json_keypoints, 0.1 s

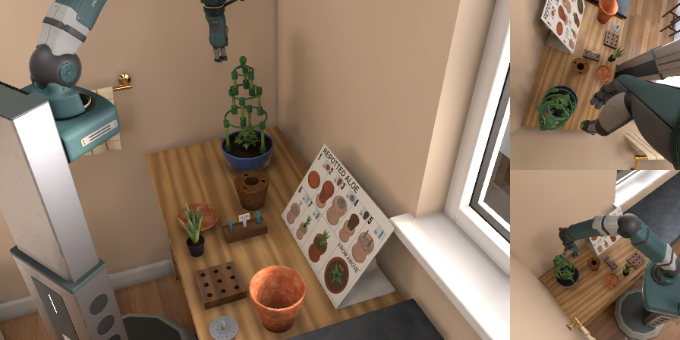R 643 -43 503, 54 25 -80, -73 -33 -59, 37, tips 15 21 125, 21 73 125, 4 73 125. Base. Camera -568 -1023 1164, 65 47 -60, 57 -82 -3
{"arm": {"points": [578.0, -73.0, 599.2, 663.5, -33.1, 519.6, 621.6, -52.2, 485.6], "thumb": [15.0, 20.5, 124.5], "index": [20.8, 72.8, 125.2], "middle": [4.2, 72.8, 125.3]}, "base": [0.0, 0.0, 0.000]}

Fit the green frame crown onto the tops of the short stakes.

{"done": true}
